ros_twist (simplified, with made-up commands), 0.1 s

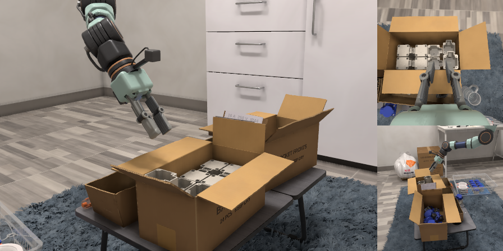R 422 -189 482, 62 5 -78, 9 -100 1, 25. Base. Camera 964 -716 696, -63 73 -27, 76 65 -3

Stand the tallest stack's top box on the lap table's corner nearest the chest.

twist: {linear: {x: -0.007, y: -0.020, z: -0.006}, angular: {x: 0.00, y: 0.00, z: 0.00}}
gripper: {position: 0.026}
cmd_vel: {linear: {x: 0.000, y: 0.000}, angular: {z: 0.00}}
